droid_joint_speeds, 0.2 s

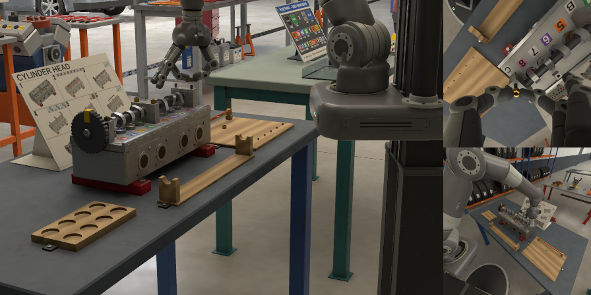R joints 47 29 5 97 -17 62 -75, 489 -380 216, 5 1 -100, 96 28 5, 8, tips 0 -18 157, 30 98 176, 0 13 160, -30 103 173. Torso joints 806. Base. Camera 327 1646 614, 3 -96 -29, -100 -3 -1

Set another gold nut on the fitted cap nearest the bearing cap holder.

[0.01, 0.05, 0.01, 0.03, 0.02, -0.10, -0.02, 1.00, 0.000, 0.000, 0.000, 0.000, 0.000, 0.000, 0.000, 0.000, 0.000, 0.000, 0.000, 0.000, 0.000, 0.000, 0.000, 0.00]
